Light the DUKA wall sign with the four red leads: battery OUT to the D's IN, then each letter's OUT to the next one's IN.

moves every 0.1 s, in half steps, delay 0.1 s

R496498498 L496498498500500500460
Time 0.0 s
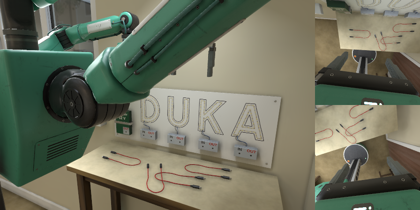C513 R527514407500600501584500446110e539465314 L471517481501600500584499446110e382477509

L492510500502494498460
L486528505504486498460
R496498500 L478548509506476498460
L472560511508468496469
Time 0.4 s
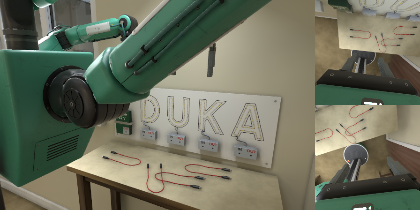C513 R527515407500600501584500446110e539465314 L470522482501600502588500452053e381478510

L468568511508466496500
L468568511508464496500e476516511
L470570511508464498500e480510507
L470568511510464498500
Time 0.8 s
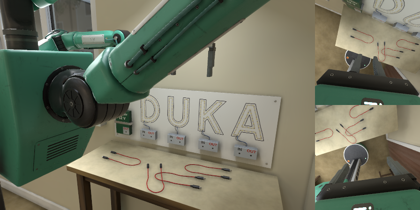C513 R527515407500600501584500446110e539465314 L463539485502600509598499481032e374482513

L470568511510464500500
L468568511510464500500
L468570513510464500500
L466570513508466500500
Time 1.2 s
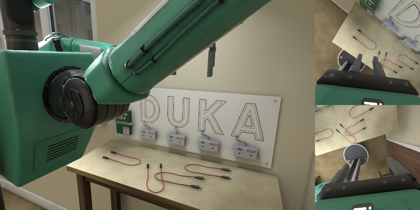C513 R527515407500600501584500446110e539465314 L458552487500599516600500505032e372484514

L466568511508466502500e502516506
L468568509510464502500
L468568509510464502500
L468568509508464504500
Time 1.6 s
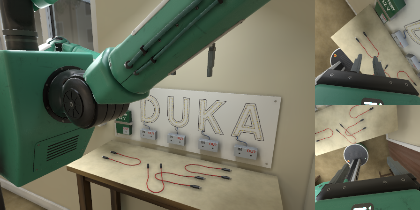C513 R527514407500600501584500446110e539465314 L451568490493597522595499531032e373488515

L466568511508464504500
L466568511508464504500
L466568509508464506500
L466568509508464506500e520530505
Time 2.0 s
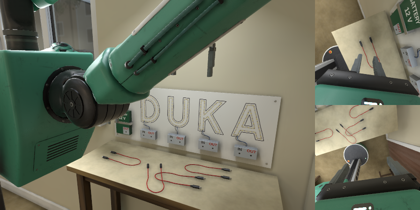C513 R527514407500600501584500446110e539465314 L443586493482595525581500559032e376497518

L468568509506466506500
L468568507506466506500
L466570507506464506500
L466568507506464508500
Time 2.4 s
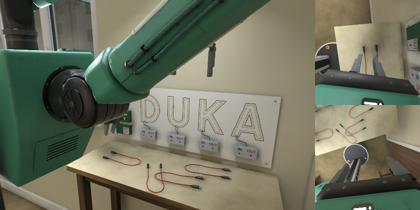C513 R527515407500600501584500446110e539465314 L438599495472593524565500576032e379503519

L470576507504468508500
L476586505504476504500
L482580503502484502500
L490562500e514536499
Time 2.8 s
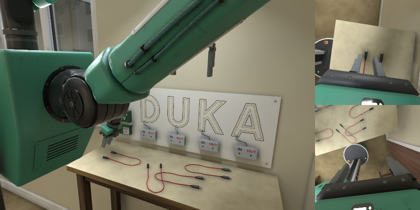C513 R527515407500600501584500446110e539465314 L432617496463591519546500589032e381515520

L498536498500498500500
L498512498
L498500500
hold
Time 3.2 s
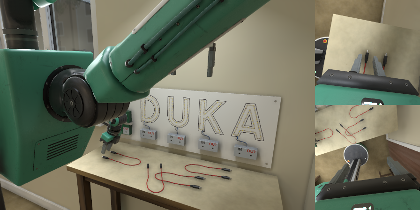C513 R527515407500600501584500446110e539465314 L431624496462591518545500590032e384520520

hold
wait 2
L496496498
hold
hold
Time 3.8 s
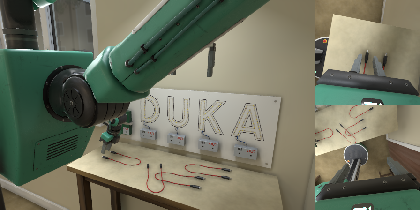C513 R527515407500600501584500446110e539465314 L431624496462591518545500589032e383520520

L498502500
L496520500
L494540498
L494542498
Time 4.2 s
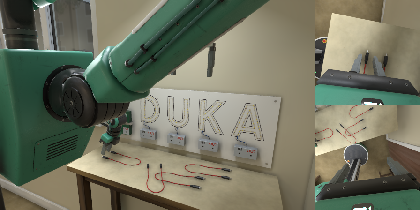C513 R527515407500600501584500446110e539465314 L431628496462591518545500589032e384523520

L496534500502500500500
L498520500
L498506498
L498500498
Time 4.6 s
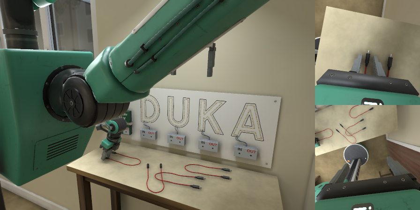C513 R527515407500600501584500446110e539465314 L431633496462590519545500589032e385526519

L498500498500500500468
hold
hold
hold
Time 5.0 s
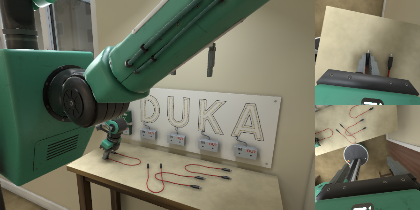C513 R527515407500600501584500446110e539465314 L431633496462590519545500589011e386527519

hold
hold
L498472500500502498500
L504444498500504498500
L524438493500516500500
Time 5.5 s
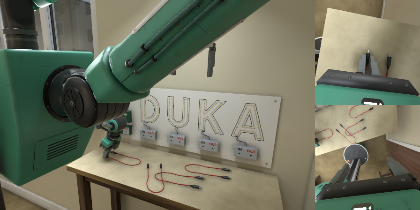C513 R527515407500600501584500446110e539465314 L431630496463591520546499589011e385525519

L542448486500528502500
L555466482500534500500
L559480484500536500500
L559486484500536500500e557486480
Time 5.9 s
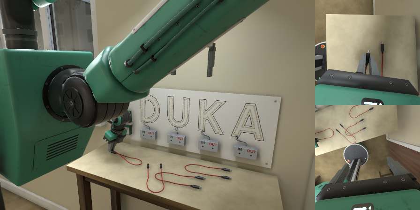C513 R527515407500600501584500446110e539465314 L443620493468590528566500575011e393518517

L559486482500536500500
L559488482500536498500
L559488482500536498500
L559486484500538498500
